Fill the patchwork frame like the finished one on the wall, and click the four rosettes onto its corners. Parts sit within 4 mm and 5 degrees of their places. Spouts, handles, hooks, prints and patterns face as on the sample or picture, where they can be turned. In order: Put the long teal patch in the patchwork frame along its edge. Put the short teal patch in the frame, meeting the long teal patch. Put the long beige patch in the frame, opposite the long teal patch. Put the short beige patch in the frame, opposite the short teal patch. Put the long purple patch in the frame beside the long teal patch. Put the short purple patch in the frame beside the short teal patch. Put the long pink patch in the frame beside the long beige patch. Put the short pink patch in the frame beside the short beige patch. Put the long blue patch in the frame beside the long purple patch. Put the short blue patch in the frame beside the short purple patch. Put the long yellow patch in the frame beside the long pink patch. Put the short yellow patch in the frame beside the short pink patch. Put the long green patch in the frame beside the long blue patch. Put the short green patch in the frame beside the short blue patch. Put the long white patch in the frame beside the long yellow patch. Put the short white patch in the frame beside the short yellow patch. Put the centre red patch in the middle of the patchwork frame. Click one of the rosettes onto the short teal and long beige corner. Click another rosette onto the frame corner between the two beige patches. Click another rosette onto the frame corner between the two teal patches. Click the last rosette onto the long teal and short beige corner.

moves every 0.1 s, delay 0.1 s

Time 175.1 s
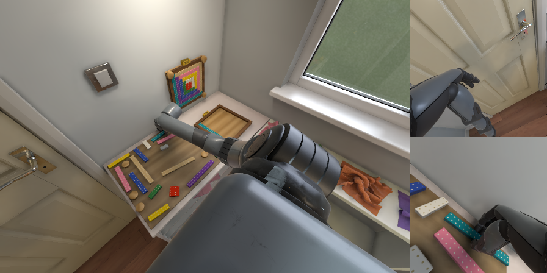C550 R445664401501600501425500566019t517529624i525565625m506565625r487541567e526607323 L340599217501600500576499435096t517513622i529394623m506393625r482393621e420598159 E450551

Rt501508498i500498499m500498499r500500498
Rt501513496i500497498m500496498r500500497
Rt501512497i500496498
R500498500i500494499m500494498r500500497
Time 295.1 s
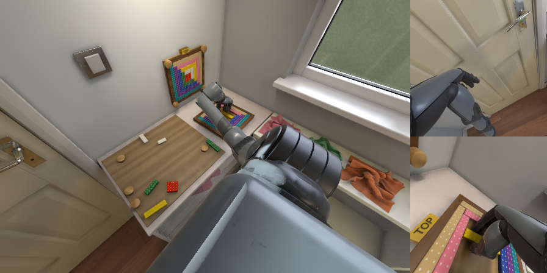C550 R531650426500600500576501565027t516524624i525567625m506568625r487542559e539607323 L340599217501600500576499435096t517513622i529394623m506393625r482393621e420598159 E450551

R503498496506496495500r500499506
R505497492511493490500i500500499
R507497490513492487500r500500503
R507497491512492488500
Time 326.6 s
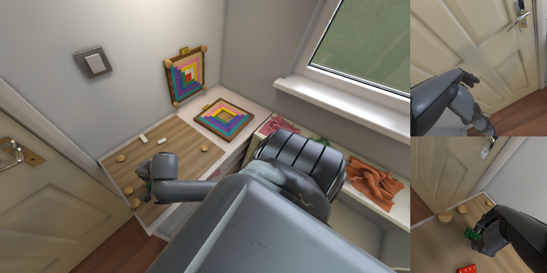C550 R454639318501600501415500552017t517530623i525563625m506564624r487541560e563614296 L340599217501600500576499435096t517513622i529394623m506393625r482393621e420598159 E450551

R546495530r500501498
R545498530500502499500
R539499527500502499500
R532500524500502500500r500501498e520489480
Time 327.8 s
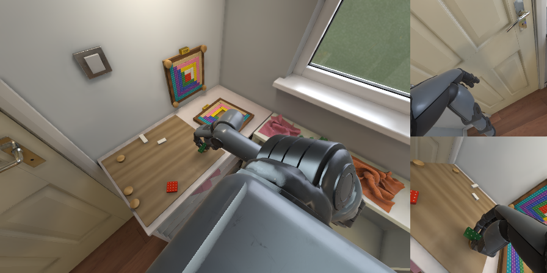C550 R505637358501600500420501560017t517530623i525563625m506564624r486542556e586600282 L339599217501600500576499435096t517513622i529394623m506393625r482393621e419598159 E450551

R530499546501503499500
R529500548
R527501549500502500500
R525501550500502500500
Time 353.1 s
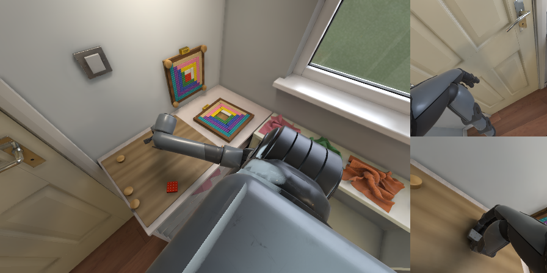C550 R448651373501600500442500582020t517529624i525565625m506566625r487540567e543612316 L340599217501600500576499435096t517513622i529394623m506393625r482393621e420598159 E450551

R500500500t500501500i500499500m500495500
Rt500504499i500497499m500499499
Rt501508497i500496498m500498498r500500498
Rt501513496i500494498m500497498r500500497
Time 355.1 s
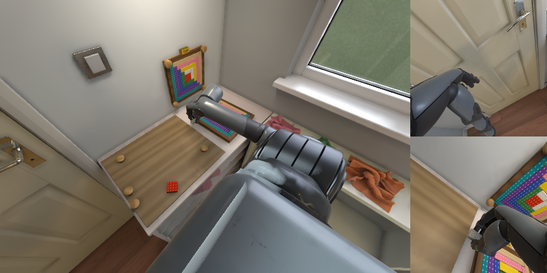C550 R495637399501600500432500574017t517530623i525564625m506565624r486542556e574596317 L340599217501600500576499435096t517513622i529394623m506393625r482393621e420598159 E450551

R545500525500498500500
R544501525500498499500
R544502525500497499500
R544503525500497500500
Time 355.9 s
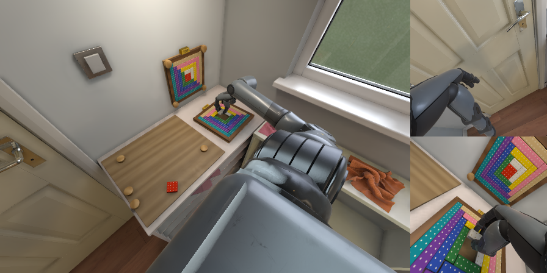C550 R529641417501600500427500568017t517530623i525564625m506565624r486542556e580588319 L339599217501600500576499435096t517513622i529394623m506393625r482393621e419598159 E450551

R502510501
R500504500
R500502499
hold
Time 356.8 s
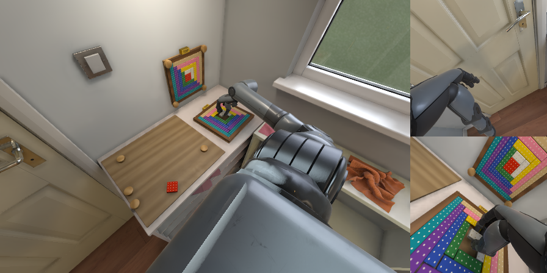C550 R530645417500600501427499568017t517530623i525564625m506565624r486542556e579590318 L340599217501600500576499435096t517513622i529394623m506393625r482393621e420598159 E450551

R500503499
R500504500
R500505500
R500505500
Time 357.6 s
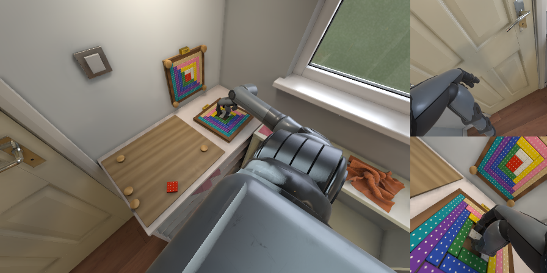C550 R530649417499600502426498567017t517530623i525564625m506565624r486542556e578591318 L340599217501600500576499435096t517513622i529394623m506393625r482393621e420598159 E450551

Rt500499500i500501500m500501500
Ri500502500m500502500
Rt500499500i500502500m500502500
Rt500498500i500503500m500503500
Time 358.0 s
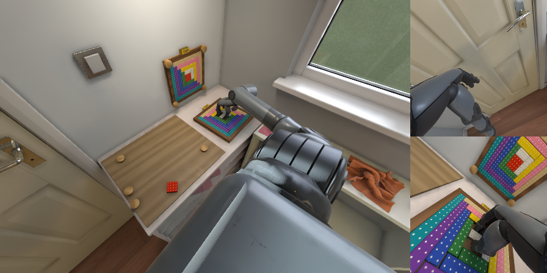C550 R530649417499600502426498567021t517529624i525566625m506566625r486542556e578591318 L340599217501600500576499435096t517513622i529394623m506393625r482393621e420598159 E450551

hold
Rt500498500m500501500r500499502
Rr500499505
Rt500499500r500498508
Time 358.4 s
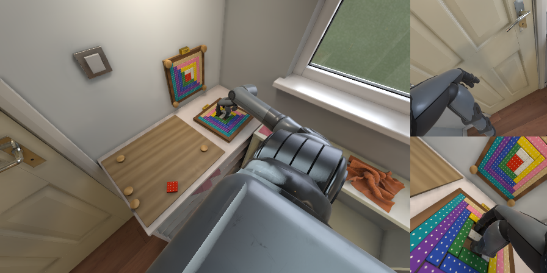C550 R530649417499600502426498567025t516527624i525568625m506568625r487542557e578591318 L340599217501600500576499435096t517513622i529394623m506393625r482393621e420598159 E450551

R500500500501500501500
R500499499505500506500r500499505
R501497498510499511500r500500503
R500496498511499513500
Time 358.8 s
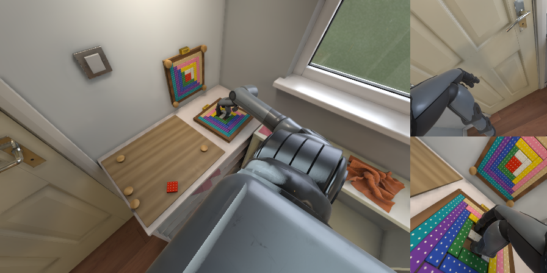C550 R530649417494600507426490567025t516526624i525568625m506568625r487540565e580593314 L340599217501600500576499435096t517513622i529394623m506393625r482393621e420598159 E450551

R499497501511499512500
R495498504507499507500
R492500507
R490500508
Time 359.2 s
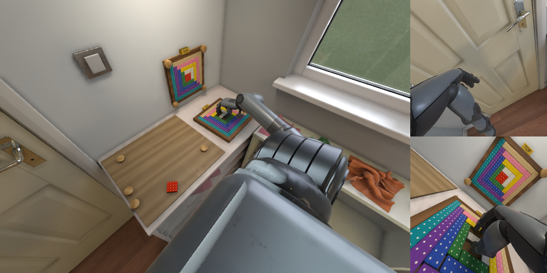C550 R529648418481596520428472563025t516526624i525568625m506568625r487540566e579596310 L339599217501600500576499435096t517513622i529394623m506393625r482393621e419598160 E450551

R491500508
R493499506
R496500503
R498500501
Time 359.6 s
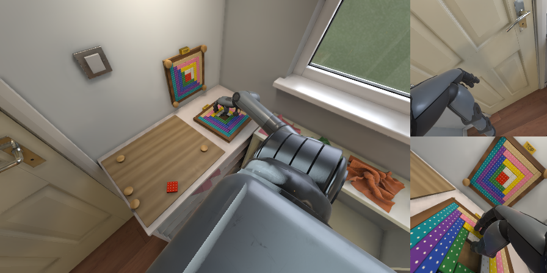C550 R525647422481596520428472563026t516526624i525568625m506568625r487540566e576596314 L340599217501600500576499435096t517513622i529394623m506393625r482393621e420598159 E450551

Rt501500500
R502500499
R504500497
hold
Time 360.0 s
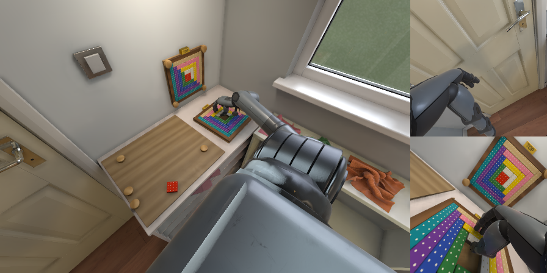C550 R525647422481596520428472563027t517525624i525568625m506568625r487540566e576596314 L340599217501600500576499435096t517513622i529394623m506393625r482393621e420598159 E450551

R501500499
hold
hold
R499491498500501500500
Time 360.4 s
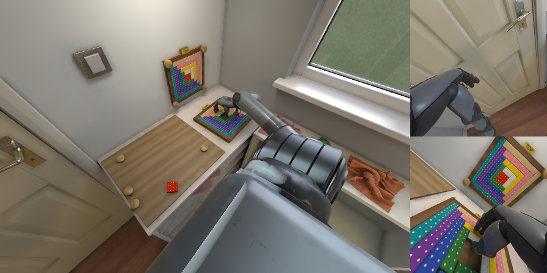C550 R526647421481596520428472563027t517525624i525568625m506568625r487540566e577596313 L340599217501600500576499435096t517513622i529394623m506393625r482393621e420598159 E450551

R497482493499502500500
R490482479498505499500
R481487464498507498500t500498500i500502500m500502500
R476492454498509498500t500493500i501508500m500508500
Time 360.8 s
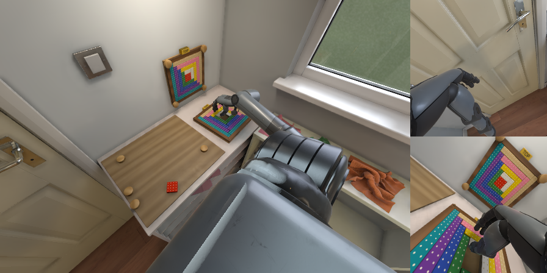C550 R521641412483597519432475569027t517525624i525568625m506568625r487540566e581597306 L340599217501600500576499435096t517513622i529394623m506393625r482393621e419598159 E450551

R474495451498510498500t500488500i501512500m500512500
R473498451497509497500
R473499452497509497500
R474499452497510498500
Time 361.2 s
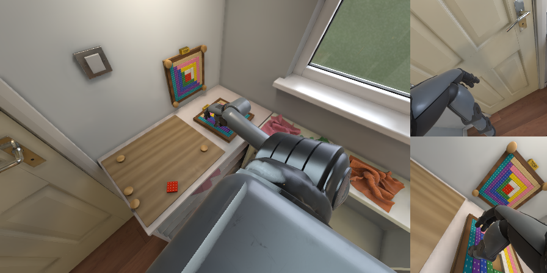C550 R511640394489598518440479577048t517514624i526579625m506579625r487540566e580603294 L340599217501600500576499435096t517513622i529394623m506393625r482393621e420598159 E450551

R475499451497510498500
R474499451497509498500
R474499452496509498500
R474499452496510498500
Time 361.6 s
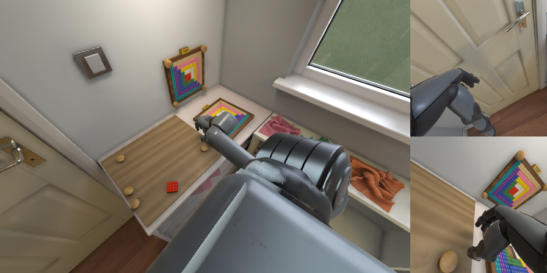C550 R499639370494599514454485587051t517513624i527580625m506580625r487540566e570613275 L340599217501600500576499435096t517513622i529394623m506393625r482393621e420598159 E450551

R474500452496510498500e483506474
R475500452497509498500e492502484
R476499452497509498500e499500494
R475499452496509499500e499501502
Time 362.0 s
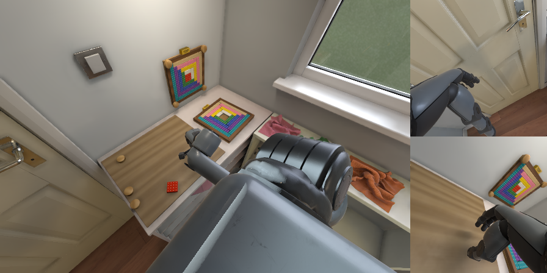C550 R487639349498600510467490594051t517513624i527580625m506580625r487540566e565614267 L340599217501600500576499435096t517513622i529394623m506393625r482393621e420598159 E450551

R475500452496509499500e493503502
R475501452496509498500e488506503
R475502452496509498500e484507505
R476504454496509499500e484507510
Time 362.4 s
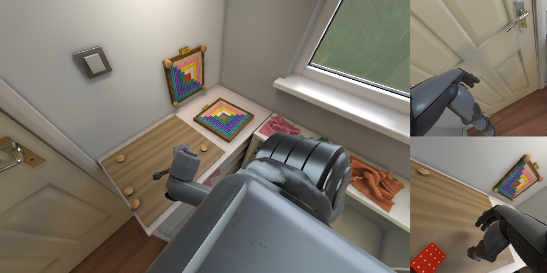C550 R476640328501600505481495598051t517513624i527580625m506580625r487540566e561616268 L340599217501600500576499435096t517513622i529394623m506393625r482393621e420598159 E450551

R479506459496508499500e484507512
R485509471497505499500e488506512
R491511484498503500500e493503506
R497509493498502500500e497501501
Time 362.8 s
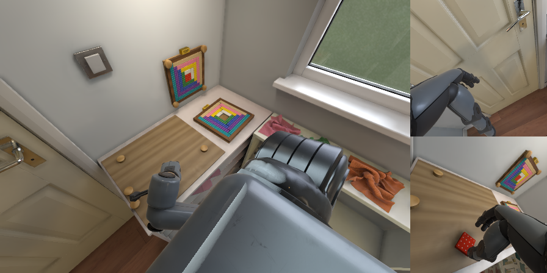C550 R469643314501600501490499600051t517513624i527580625m506580625r487540566e556618272 L340599217501600500576499435096t517513622i529394623m506393625r482393621e420598159 E450551

R499504498
R500502500
hold
hold
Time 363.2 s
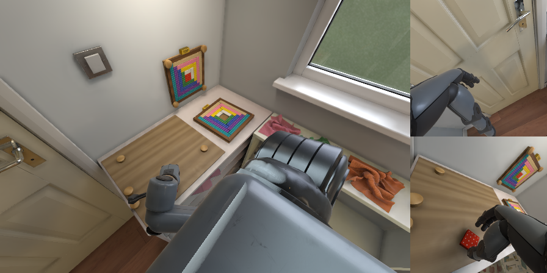C550 R468644314501600500491500600051t517513624i527580625m506580625r487540566e556618272 L340599217501600500576499435096t517513622i529394623m506393625r482393621e420598159 E450551

hold
hold
R500506500500499500500
R499512500
R500514500
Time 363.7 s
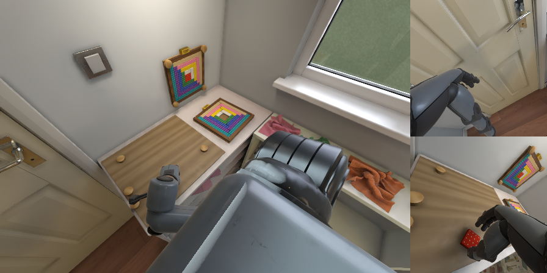C550 R468647314501600500490500600051t517513624i527580625m506580625r487540566e556618272 L340599217501600500576499435096t517513622i529394623m506393625r482393621e420598159 E450551

R500512500
R500509500
R500506500t500505500i500497500m500497500
R501504500t500507500i500495500m500495500
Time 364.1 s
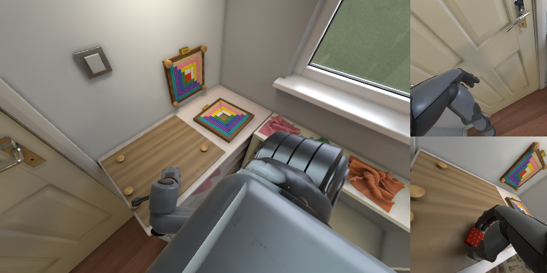C550 R468651314501600500490500600051t517513624i527580625m506580625r487540566e557618272 L340599217501600500576499435096t517513622i529394623m506393625r482393621e420598159 E450551

Rm500495500
R500501500t500505500i499494500m500495500
Rt500499500i500499500m500498500
Rt500504499i500497499
Rt501508498i500496499m500497499r500500498
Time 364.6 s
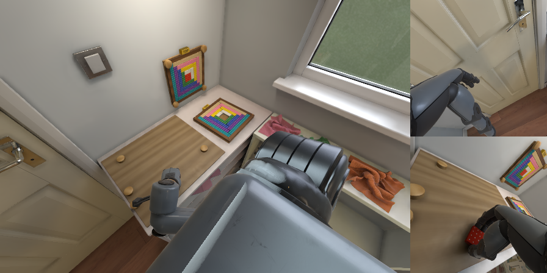C550 R468651314501600500490500600041t517517624i526576625m506575625r487540566e557618272 L340599217501600500576499435096t517513622i529394623m506393625r482393621e420598159 E450551

Rt501512498i500495499m500496499r500500497
hold
R500498500i500494499m500495498r500500497
R500491500r500500497
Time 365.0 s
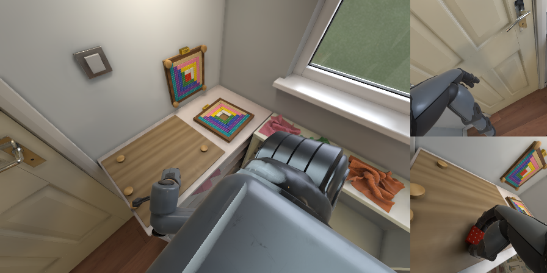C550 R468651314501600500490500600039t517519623i526575625m506575625r487540563e557618272 L340599217501600500576499435096t517513622i529394623m506393625r482393621e420598159 E450551

R501482502
R507474511500505500500m500496499r500500497
R513471522500510500500
R519478533500512500500e494502505
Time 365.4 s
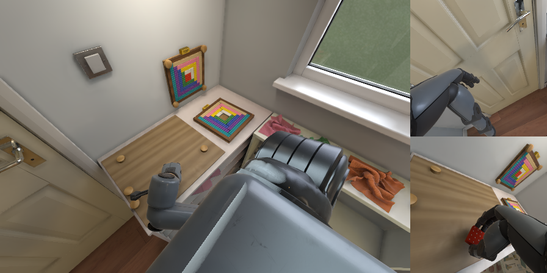C550 R471641318501600500497500600039t517519623i526575625m506575624r487540560e555619272 L340599217501600500576499435096t517513622i529394623m506393625r482393621e420598159 E450551

R524488541500513499500r500501498e497501508
R527494545500514500500e498501507
R528497546500515500500e497501507
R527499546500515500500r500501499e496501509
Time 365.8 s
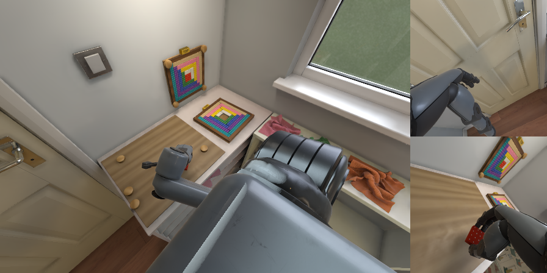C550 R481638334501600499515501599039t517519623i526575625m506575624r487541558e554619274 L340599217501600500576499435096t517513622i529394623m506393625r482393621e420598159 E450551

R527500545501514500500e494501511
R527501546501514499500e493502513
R527501546501514499500e492502516
R527500546501514500500e491502519
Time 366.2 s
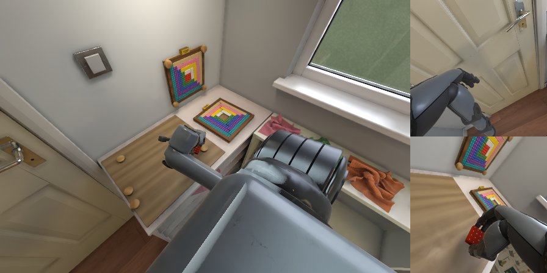C550 R494638354501600499536501593039t517519623i526575625m506575624r487542557e552620278 L340599217501600500576499435096t517513622i529394623m506393625r482393621e420598159 E450551

R527500546501514500500e491501521
R527500545501514500500e490500523
R527500545501514499500e491498525
R527500546501513499500e492497527
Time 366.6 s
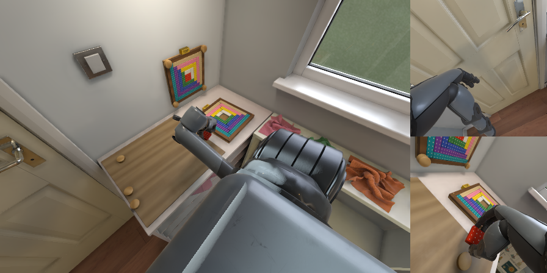C550 R506638374500600499555501583039t517519623i526575625m506575624r487542557e548620287 L340599217501600500576499435096t517513622i529394623m506393625r482393621e420598159 E450551

R527500546501510500500e494495528
R527500546500506500500e499493527
R527500546e503491527
R527501545e505490526
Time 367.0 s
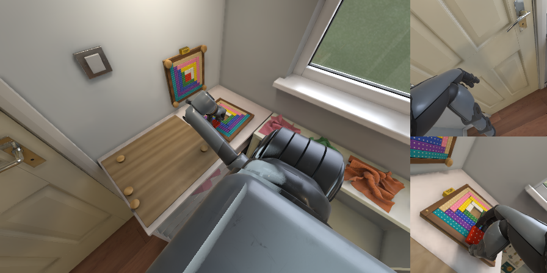C550 R518638393500600499566501575039t517519623i526575625m506575624r487542557e545618300 L340599217501600500576499435096t517513622i529394623m506393625r482393621e420598159 E450551

R527503544e505489525
R525506542e504489523
R522510537
R514513523
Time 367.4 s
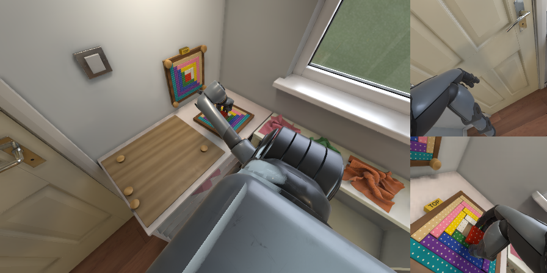C550 R530640412500600498566501575039t517519623i526575625m506575624r487542557e547613311 L340599217501600500576499435096t517513622i529394623m506393625r482393621e420598159 E450551

R505514510
R501511502
R500506500
hold
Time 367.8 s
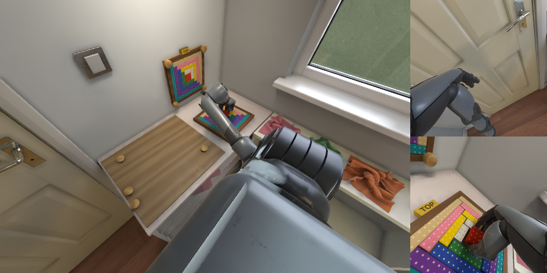C550 R533645416500600499565501576039t517519623i526575625m506575624r487542557e547612314 L340599217501600500576499435096t517513622i529394623m506393625r482393621e420598159 E450551

hold
hold
R500504499501500500500
R500507499502500501500
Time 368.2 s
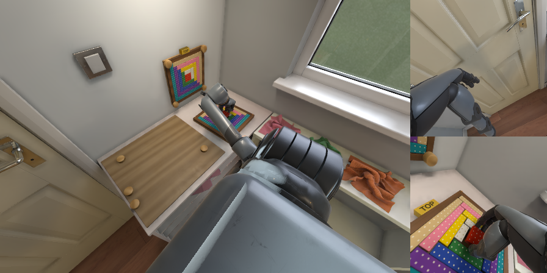C550 R533645416500600500565500576039t517519623i526575625m506575624r487542557e547612313 L340599217501600500576499435096t517513622i529394623m506393625r482393621e420598159 E450551

R500507499
R500504499
R500503500
R500502500t500508499i500496500m500497500r500501499
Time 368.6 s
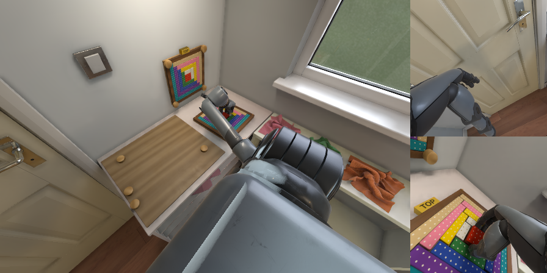C550 R533648416499600501565499576039t517519623i526575625m506575624r487542557e547613312 L340599217501600500576499435096t517513622i529394623m506393625r482393621e420598159 E450551

R500502500t500503500i500499500m500499500r500500499
Rt500499500i500501500m500501500r500499500
Rt500498500i500501500r500499501
Rt500498500i500502500m500502500r500500501
Rt500498500i500502500m500502500
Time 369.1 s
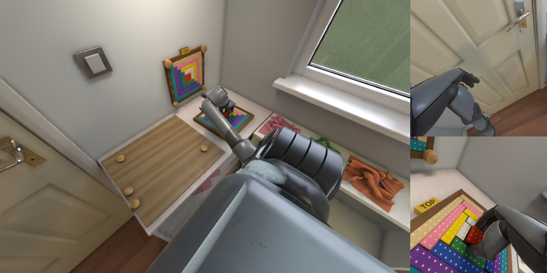C550 R533648416499600501565499576042t516517623i526576625m506576624r487542557e547613312 L340599217501600500576499435096t517513622i529394623m506393625r482393621e420598159 E450551

Rm500502500
Rt501498500i500502500m500502500
Ri500502500
Rt501498500
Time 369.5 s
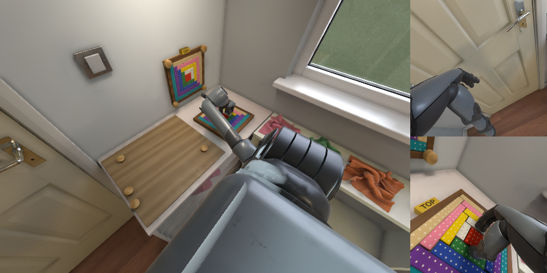C550 R533648416499600501565499576047t517515623i526579625m506578624r487542557e547613312 L340599217501600500576499435096t517513622i529394623m506393625r482393621e420598159 E450551

Ri500502500
hold
hold
Rt500499500
hold
Ri500499500
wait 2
R500493499500499500500t499500500r500498509
R498484496500496500500t500505500i500498500m500498500r500498508
R492480485500490500500t500509500i500496500m500496500r500499504
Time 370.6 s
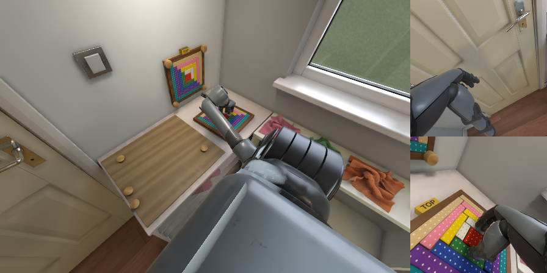C550 R532646415499600501564499577047t517515623i526579625m506579624r487541561e548613312 L340599217501600500576499435096t517513622i529394623m506393625r482393621e420598159 E450551

R486483472499485499500t501511499i500495499m500495499r500500497
R483488466499482499500t500498500i500499500m500500501r500500502e518505477
R481493464499482500500e519504475
R481497463499482500500m500502501
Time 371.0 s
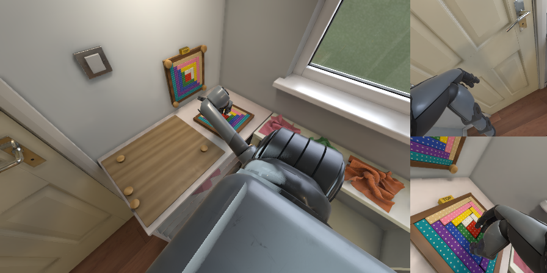C550 R525639402501600501542499591039t517520623i526576624m506576625r487540565e555615302 L340599217501600500576499435096t517513622i529394623m506393625r482393621e420598159 E450551

R480499463499483500500
R479500460499488500500
R478500456
R476501453
